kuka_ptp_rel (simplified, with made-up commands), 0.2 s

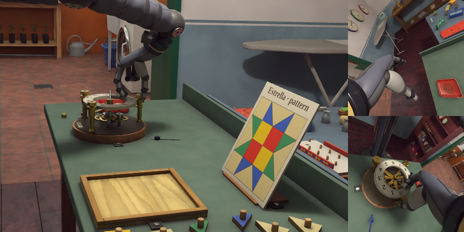R joints 91 50 -110 68 133 -84 -113, 521 -319 908, 2 0 -100, -53 85 -1, 43, tips 13 12 125, 24 70 125, 6 70 125, -10 40 66, -22 39 60. L joints 84 6 -60 78 42 -99 56, 630 -26 1109, 0 0 -100, -100 0 0, 96, tips 15 12 123, 21 -106 124, 4 -106 125, -13 -107 122, -28 -104 102. Torso joints 696. Base. Camera -136 -1465 1230, 55 79 -28, 83 -56 5

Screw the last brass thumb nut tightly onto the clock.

R: PTP_REL {A1 -0.11, A2 -0.19, A3 0.33, A4 1.30, A5 -0.20, A6 0.86, A7 1.26}
R: GRIP(32.7)
R: SET_thumb({thumb_x 2.4, thumb_y 4.1, thumb_z -0.6})
L: PTP_REL {A1 0.02, A2 -0.10, A3 -0.03, A4 -0.18, A5 -0.02, A6 0.05, A7 -0.04}
